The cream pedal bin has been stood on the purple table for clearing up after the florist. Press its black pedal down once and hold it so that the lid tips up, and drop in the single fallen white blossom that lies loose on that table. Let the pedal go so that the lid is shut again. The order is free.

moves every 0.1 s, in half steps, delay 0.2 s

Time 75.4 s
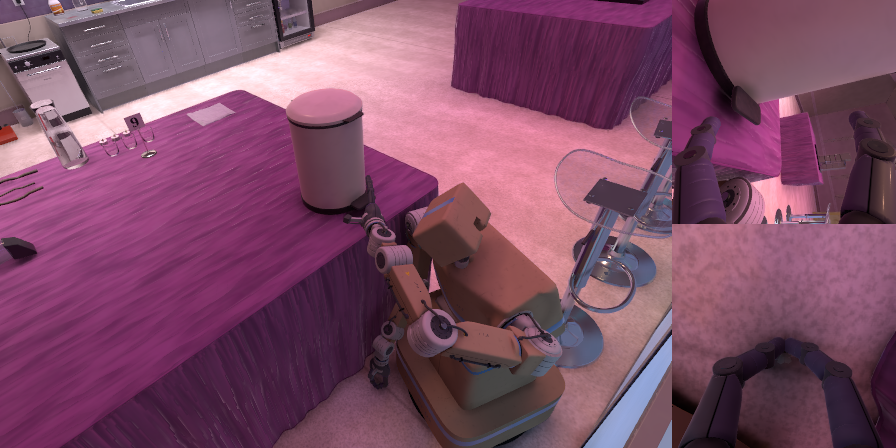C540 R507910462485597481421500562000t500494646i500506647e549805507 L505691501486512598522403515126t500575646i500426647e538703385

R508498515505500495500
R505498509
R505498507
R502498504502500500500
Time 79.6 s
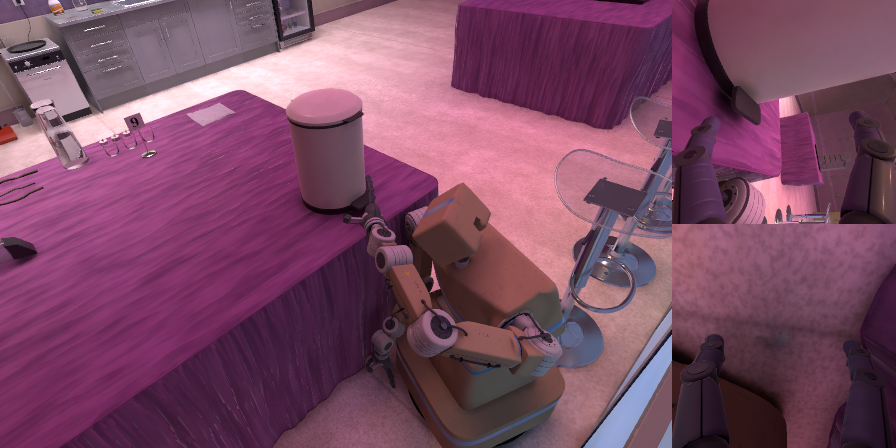C540 R511905471494600494427500569126t500427648i500572648e555806512 L505691501486512598522403515126t500575646i500426647e538703385

hold
Rt500511499
Rt500508499i500491499
Rt500506500i500489500
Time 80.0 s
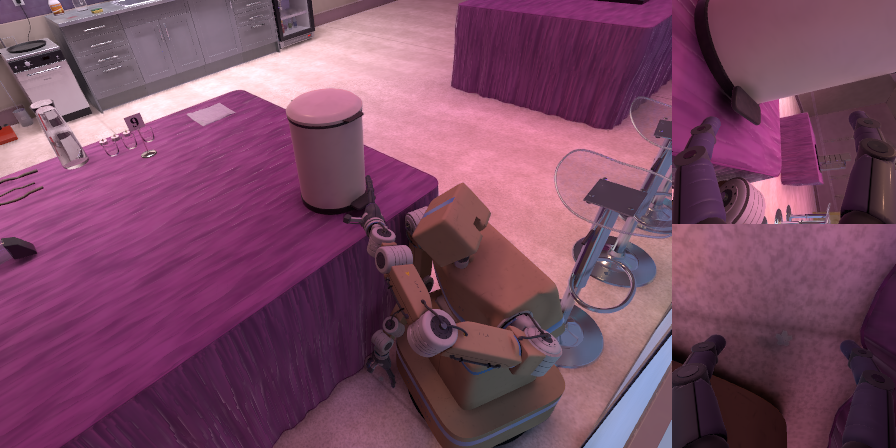C540 R511905471494600494427500569113t500435647i500564648e555806512 L505691501486512598522403515126t500575646i500426647e538703385

Rt500506500i500488500
Rt500506500i500488500
Rt500507500i500488496
Rt500507500i500488491
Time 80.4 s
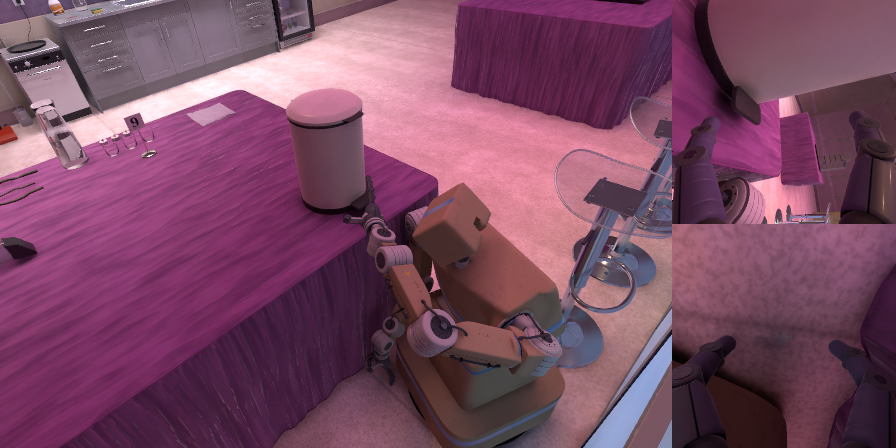C540 R511905471494600494427500569092t500444646i500552647e555806512 L505691501486512598522403515126t500575646i500426647e538703385

Rt500508500i500487485
Rt500508497i500489488
Rt500508494i500490493
Rt500508490i500491497
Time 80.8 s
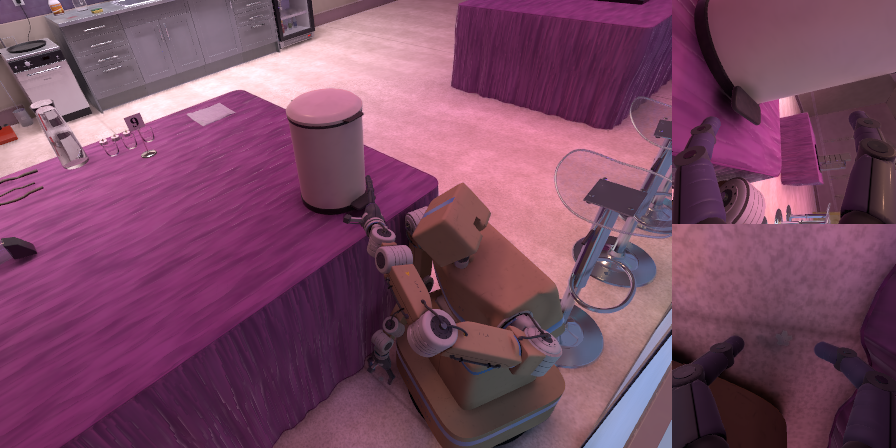C540 R511905471494600494427500569067t500452646i500536638e555806512 L505691501486512598522403515126t500575646i500426647e538703385

Rt500512487i500494499
Rt500510490
Rt500508495
Rt500505498i500499500
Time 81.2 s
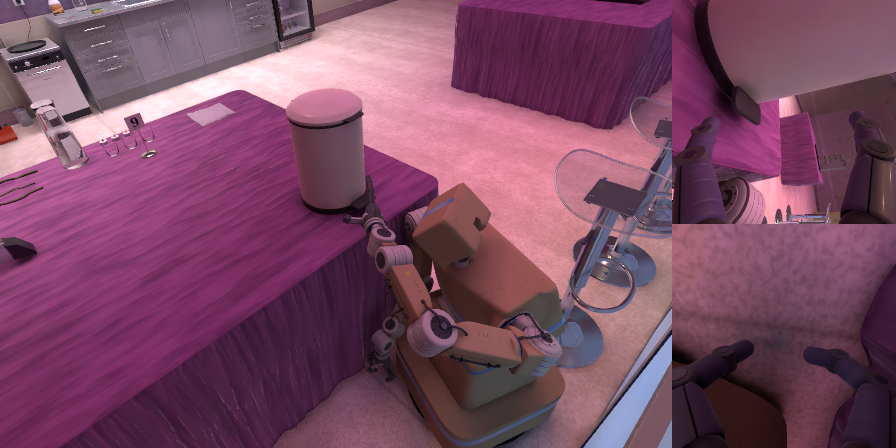C540 R511905471494600494427500569043t500465635i500524631e555806512 L505691501486512598522403515126t500575646i500426647e538703385

Rt500505500
Rt500494503i500497499
Rt500503500i500499500
hold
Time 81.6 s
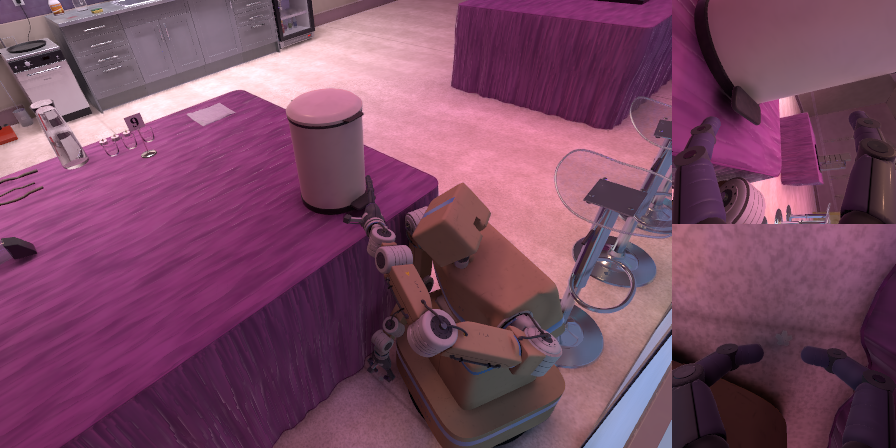C540 R511905471494600494427500569033t500474630i500523630e555806512 L505691501486512598522403515126t500575646i500426647e538703385

Rt500505498i500501500
Ri500501500
hold
hold
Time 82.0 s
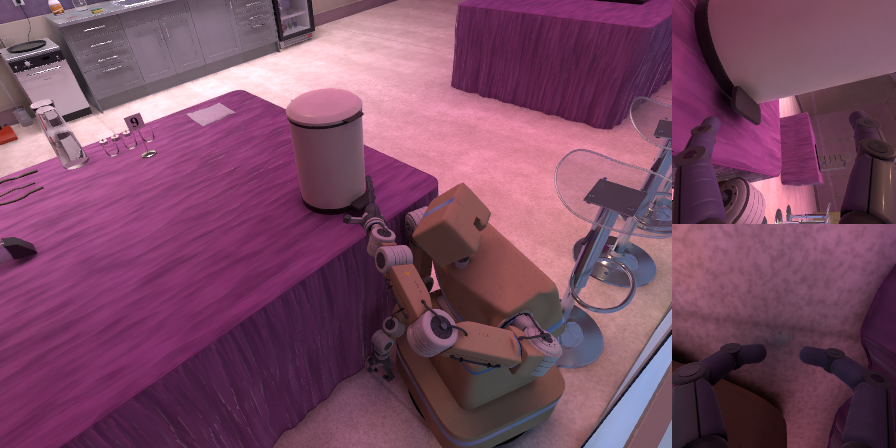C540 R511905471494600494427500569030t500476630i500523630e555806512 L505691501486512598522403515126t500575646i500426647e538703385

R500506502502500500500
R502516502502500498500
R502518500502500498500
R502518500502500498500
R500518502502500498500
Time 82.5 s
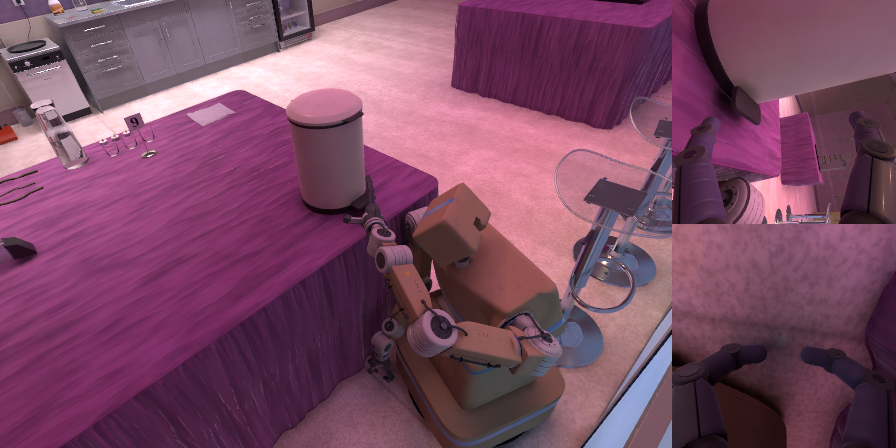C540 R511907471495600495427500569030t500476630i500523630e553806510 L505691501486512598522403515126t500575646i500426647e538703385

R500516502
R502508502502500500500
hold
hold
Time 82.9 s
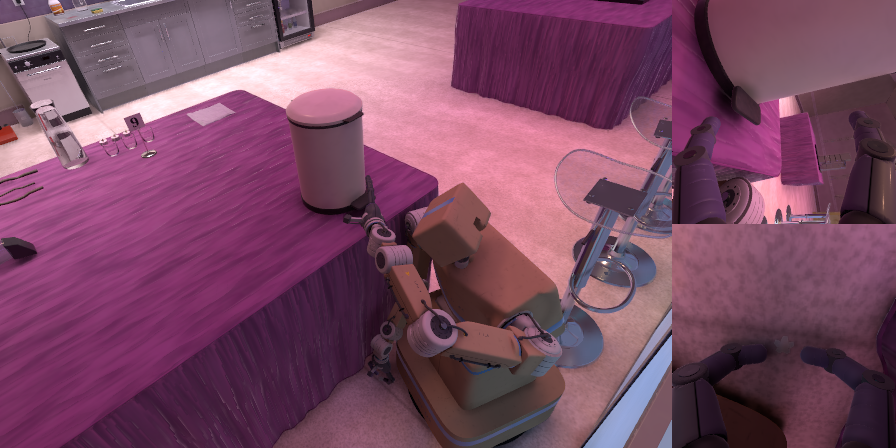C540 R512911471497600496427500569030t500476630i500523630e549805507 L505691501486512598522403515126t500575646i500426647e538703385

hold
R500496500
hold
R500500500
R500504502
R498506502
R498506500
